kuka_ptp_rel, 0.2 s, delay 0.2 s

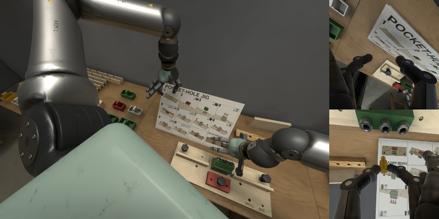R joints 96 25 -114 123 -57 -30 62, 474 -31 160, 38 21 -90, -50 87 -1, 11, tips 0 -16 144, 23 78 145, 0 13 146, -23 80 144. L joints 132 58 -134 117 -74 15 -73, 464 344 276, 1 0 -100, 80 -60 1, 44, tips 0 32 145, 23 -100 132, 0 -30 146, -23 -103 129. Torso joints 853. Base. Head 42 53. Camera 111 51 732, 45 40 -80, 67 -75 0

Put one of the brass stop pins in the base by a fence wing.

R: PTP_REL {A1 -1.88, A2 -7.22, A3 -1.14, A4 2.56, A5 -4.53, A6 -4.19, A7 11.14}
R: GRIP(0.0)
L: PTP_REL {A1 0.05, A2 -0.03, A3 0.02, A4 -0.01, A5 -0.04, A6 0.07, A7 0.01}
L: GRIP(45.3)
